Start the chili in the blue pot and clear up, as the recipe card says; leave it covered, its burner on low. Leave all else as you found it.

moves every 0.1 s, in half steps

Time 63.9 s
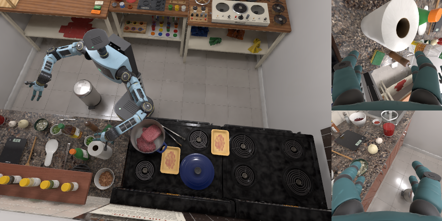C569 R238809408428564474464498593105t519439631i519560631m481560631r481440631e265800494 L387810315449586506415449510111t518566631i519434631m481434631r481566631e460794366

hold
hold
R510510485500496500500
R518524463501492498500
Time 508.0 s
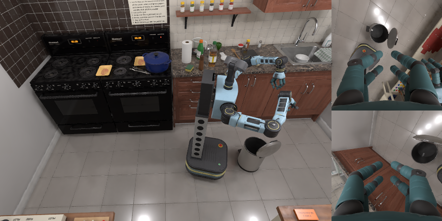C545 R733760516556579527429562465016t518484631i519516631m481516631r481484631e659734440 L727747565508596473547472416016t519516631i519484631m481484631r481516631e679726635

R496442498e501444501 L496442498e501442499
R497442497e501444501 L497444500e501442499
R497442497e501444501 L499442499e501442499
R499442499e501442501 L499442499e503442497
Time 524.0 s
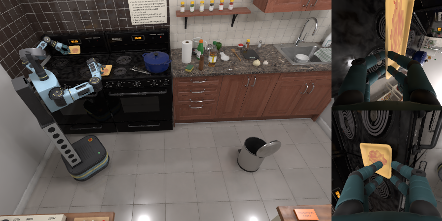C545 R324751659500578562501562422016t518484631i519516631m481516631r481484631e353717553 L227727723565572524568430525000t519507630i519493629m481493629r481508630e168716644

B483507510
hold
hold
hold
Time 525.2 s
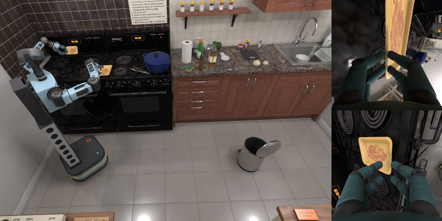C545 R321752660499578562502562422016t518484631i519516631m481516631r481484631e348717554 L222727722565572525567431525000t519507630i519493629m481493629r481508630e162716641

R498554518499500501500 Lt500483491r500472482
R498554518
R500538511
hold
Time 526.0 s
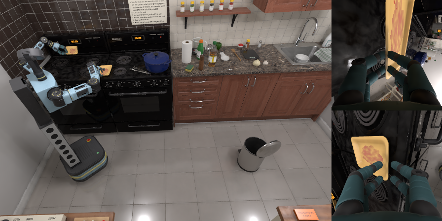C545 R320761663499579561502561421016t518484631i519516631m481516631r481484631e346722557 L222727722565572525567431525000t519507630i519493629m481493629r481507630e162716641

R500520514
R499534523501502501500
R499538525
R499538525
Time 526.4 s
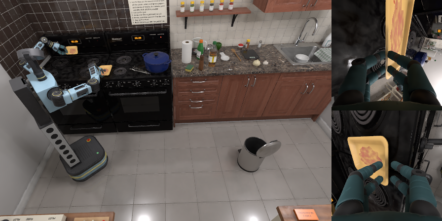C545 R320767668499579561501561421016t518484631i519516631m481516631r481484631e343724559 L222727722565572525567431525000t519507630i519493629m481493629r481507630e162716641

R501530521501500499500
R500524514
R498516510t500505500i500495500m500495500r500505500
hold
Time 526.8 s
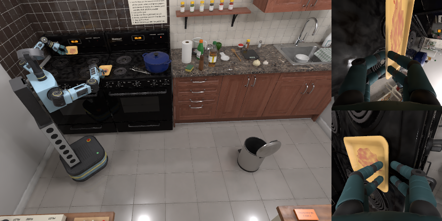C545 R320771671499579562501562421012t518486631i519514631m481514631r481486631e340726562 L222727722565572525567431525000t519507630i519493629m481493629r481507630e162716641

R500504500t500505500i500495500m500495500r500505500
R500502497t500505500i500495500m500495500r500505500
R500502497t500501500i500497500m500495500r500501500
R500502497t500507497i500489495m500489495r500511495
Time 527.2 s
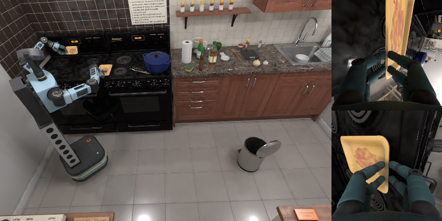C545 R320772671499579562501562421006t518489632i519511632m481510632r481488632e339726562 L222727722565572525567431525000t519507630i519493629m481493629r481507630e162716641

Rt500514493i500477488m500478488r500523488
Rt500520488i500470480m500471480r500531480
Ri500471482m500472482r500530481
hold
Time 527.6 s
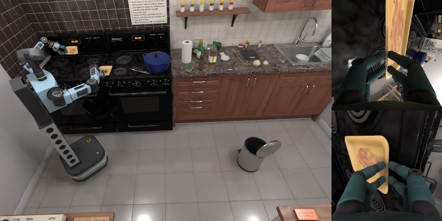C545 R320772671499579562501562421002t518491630i519509630m481508630r481491630e339727562 L222727722565572524567431525000t519507630i519493629m481493629r481507630e162716641

Rt500518490r500529482
hold
L502498493
R500488497 L515496478496504498500
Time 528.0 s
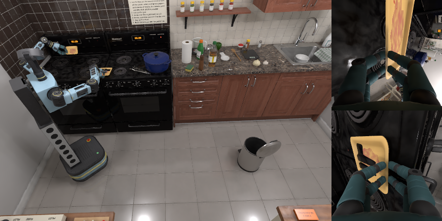C545 R320772671499579562501562421001t518492629i519509630m481508630r481492630e339727562 L222727722565572524567431525000t519507630i519493629m481493629r481507630e162716641

R500474497 L535494456492508497500
R500448497 L563490427485516495500
R503430492501502499500t500517491m500472482r500527483 L585488403479520492500
R515420472 L598488388475524491500
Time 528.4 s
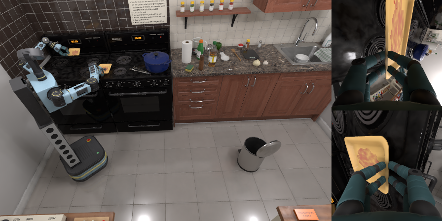C545 R321764671500578562501562422002t518491630i519509630m481509630r481491630e340724562 L233726710569572512568431526000t519507630i519493629m481493629r481507630e161715640

R532422447499504496500 L602488384472524491500
R552432415496506493500 L602488381473526492500e511504517
R568438391496510490500 L602486381473526492500e516504523
R577444377495510489500 L603486382472526491500e521506527
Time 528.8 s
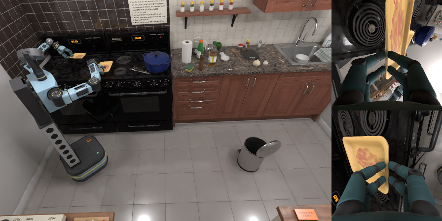C545 R330752657506579561500561421002t518491630i519509630m481509630r481491630e349718553 L251724690572569491568432527000t519507630i519493629m481493629r481507630e162716642

R580446375492510488500 L603488382472524491500
R578448373492510488500 L603490382473524492500
R578448373492510488500 L605492384475524497500
R580448372492510488500 L605494384477522499500
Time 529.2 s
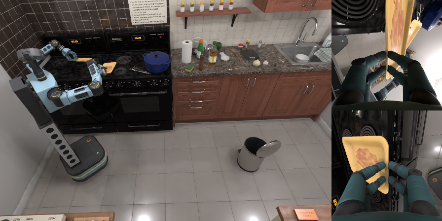C545 R343743635515580558500558419002t518491630i519509630m481509630r481491630e359713534 L268723670571564471570434528000t519507630i519493629m481493629r481507630e167715647

R581448373492510488500 L608496384479522504500
R581448373492510488500 L609498383483520508500
R578448373492510488500 L611500384484520509500
R580448372492510488500e501480391 L611502384486518511500
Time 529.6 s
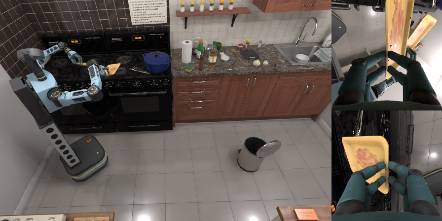C545 R355735617522581554499556417002t518491630i519509630m481509630r481491630e362710515 L285723652565563458576440526000t519507630i519493629m481493629r481507630e179714658

R580448372490510490500e494482395 L606504388487518512500
R581446373492512488500e487484396 L592502402488514511500
R577448377492510488500 L571502424491512508500e587488531
R565456394493510490500 L542500454e553488516
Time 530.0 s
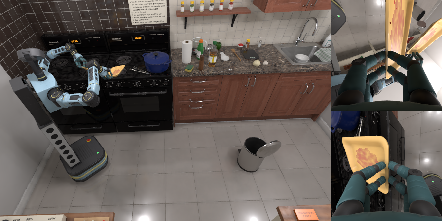C545 R371725593532581549497552415002t518491630i519509630m481509630r481491630e361707497 L302724634555564447582448522000t519507630i519493629m481493629r481507630e197713666

R549466418493508493500 L518498478e525492506
R527480450
R513490476
R504496493499500499500
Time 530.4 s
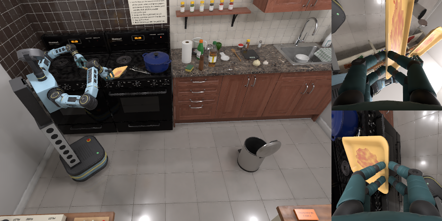C545 R376722585535582546496550414002t518491630i519509630m481509630r481491630e359707489 L303724633555564446583448522000t519507630i519493629m481493629r481507630e200712667

L500500500
R499500499 Lt499483492i500525485r500472481
hold
hold
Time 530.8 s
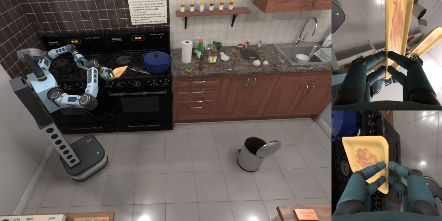C545 R376722585535582546497550414002t518491630i519509630m481509630r481491630e359707489 L303724633555564446582448522000t518508630i519493629m481493629r481507630e200712667

R496500498
R494500500 L494500500
hold
hold
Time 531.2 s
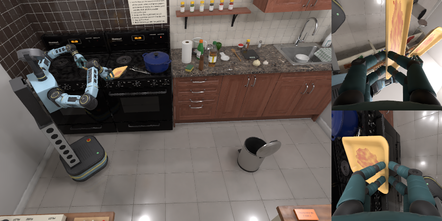C545 R376722585535582546497550413002t518491630i519509630m481509630r481491630e359707489 L303724633555564446582448522000t518508630i519493629m481493629r481507630e200712667

hold
hold
hold
B502499500
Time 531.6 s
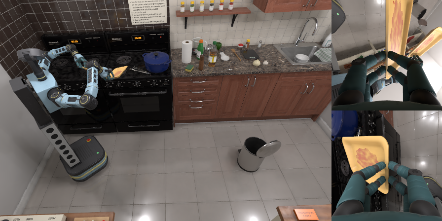C545 R375722585535582546497550413002t518491630i519509630m481509630r481491630e359707489 L303724633555564446582448522000t518508630i519493629m481493629r481507630e200712667

B504497499
B507495499
B510493498
B513491497
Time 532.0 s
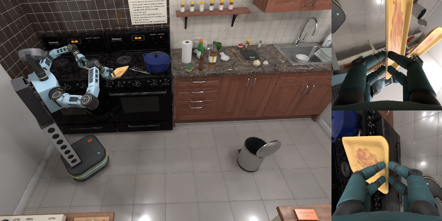C545 R379722585535582546496550413002t518491630i519509630m481509630r481491630e362707489 L307724633555564446582448522000t518508630i519493629m481493629r481507630e203712667

B516489496
B519488496
Rt500517492i500472482m500471481 L500498497 B523486496
B525483495
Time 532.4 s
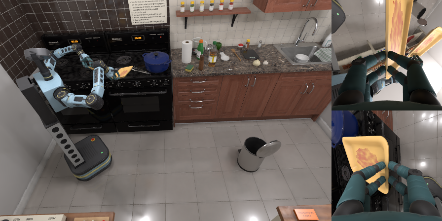C545 R389722584536582545495550414002t518490630i519509630m481509630r481491630e370707489 L318724634554564445583448521000t518508630i519493629m481493629r481507630e214712669

B528481494
B530479493
B533478493
B536476493
